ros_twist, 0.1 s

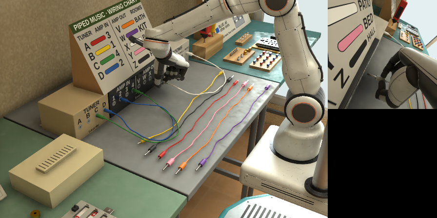R 608 -31 40, 19 -1 -98, -7 -100 0, 0, tips 24 51 154, 26 80 156, 9 64 89, -15 60 80, -31 59 73. Base. Camera -146 1181 800, 45 -73 -52, -85 -53 0

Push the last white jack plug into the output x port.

twist: {linear: {x: 0.029, y: 0.001, z: -0.001}, angular: {x: 0.00, y: 0.00, z: 0.00}}
gripper: {position: 0.000}
thumb: {thumb_x: 0.000, thumb_y: 0.000, thumb_z: 0.000}
index: {index_x: 0.000, index_y: 0.000, index_z: 0.000}
middle: {middle_x: 0.000, middle_y: 0.000, middle_z: 0.000}
ring: {ring_x: 0.000, ring_y: 0.000, ring_z: 0.000}
little: {little_x: 0.000, little_y: 0.000, little_z: 0.000}
cmd_vel: {linear: {x: 0.000, y: 0.000}, angular: {z: 0.00}}
